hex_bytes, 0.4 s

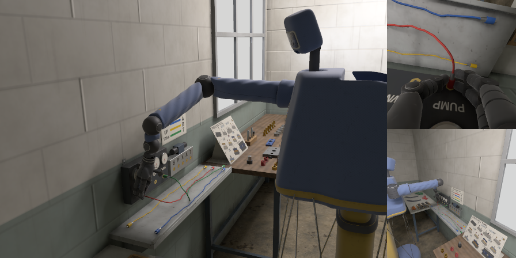R -279 703 1578, -26 96 12, -34 3 -94, 9, tips 0 -17 176, 15 14 178, -15 15 178. Base. Camera 841, -1 24 97, 100 4 0

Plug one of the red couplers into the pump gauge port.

8358446C47F87E2803D898007348488008A283280089D82D7FC800800
